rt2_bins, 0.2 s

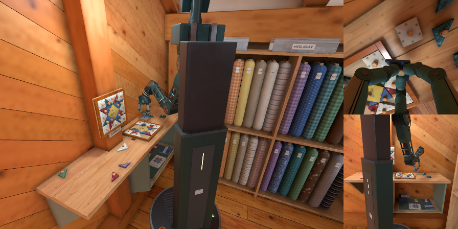R 474 198 78, 0 -1 -100, -12 -99 1, 8, tips 0 -12 151, 12 7 151, -10 6 151. Base. Camera -746 324 635, 87 -25 -42, -27 -96 1

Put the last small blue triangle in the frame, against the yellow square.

0 110 138 127 128 128 156 255 128 128 128 128 128 128 128 128 128 128 128 128
